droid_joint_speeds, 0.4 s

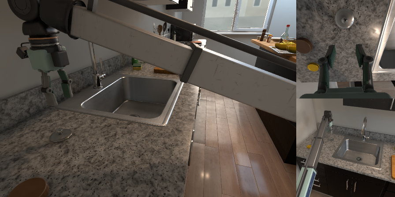R joints -12 110 264 244 0 -110 11, 940 187 1068, 0 0 -100, 1 -100 0, 45. Torso joints 476. Base. Camera 562 499 1254, 31 -85 -43, -94 -33 -2

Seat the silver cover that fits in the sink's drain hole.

[0.01, -0.14, 0.013, 0.014, 0.00, 0.14, -0.01, 0.53, 0.000, 0.000, 0.000, 0.000]
